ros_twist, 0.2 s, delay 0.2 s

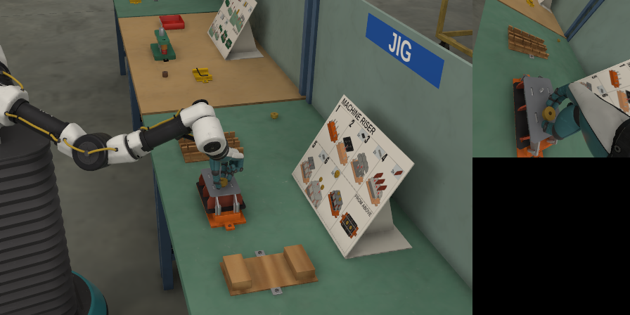R 563 -509 100, 0 0 -100, 77 63 0, 31, tips 15 24 124, 24 70 125, 6 70 125, -10 40 66, -21 40 59. Base. Camera -2 -1754 960, 38 78 -50, 90 -43 1

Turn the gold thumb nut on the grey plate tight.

twist: {linear: {x: 0.003, y: 0.002, z: 0.002}, angular: {x: 0.02, y: 0.00, z: 0.24}}
gripper: {position: 0.031}
thumb: {thumb_x: 0.000, thumb_y: 0.000, thumb_z: 0.000}
index: {index_x: 0.000, index_y: 0.000, index_z: 0.000}
middle: {middle_x: 0.000, middle_y: 0.000, middle_z: 0.000}
ring: {ring_x: 0.000, ring_y: 0.000, ring_z: 0.000}
little: {little_x: 0.000, little_y: 0.000, little_z: 0.000}
cmd_vel: {linear: {x: 0.000, y: 0.000}, angular: {z: 0.00}}
